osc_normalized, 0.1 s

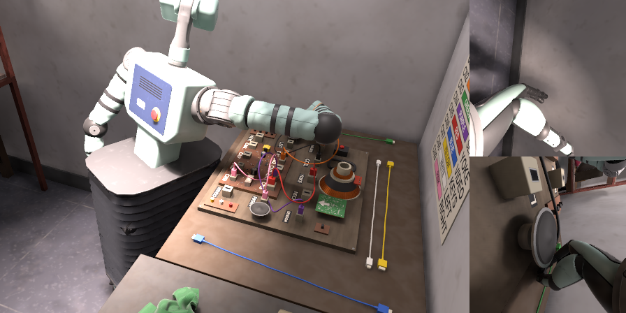R 512 -199 817, 56 23 -80, -37 93 0, 2, tips 12 29 104, 13 51 106, 5 37 58. L 53 303 536, 94 1 34, -26 -61 75, 81, tips 13 10 103, 18 -89 104, 3 -90 105. Base. Camera -593 -1050 1613, 56 61 -56, 76 -65 4

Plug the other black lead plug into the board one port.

[-0.009, 0.001, 0.109, -0.009, 0.009, 0.000, 1.00, -0.001, -0.023, 0.012, -0.005, 0.027, 0.013, 0.000, 0.000, 0.000, 0.000, 0.000, 0.000, 0.000, 0.000, 0.000, -1.00, 0.000, 0.000, 0.000, 0.000, 0.000, 0.000, 0.000, 0.000, 0.000, 0.000, 0.000, 0.000]
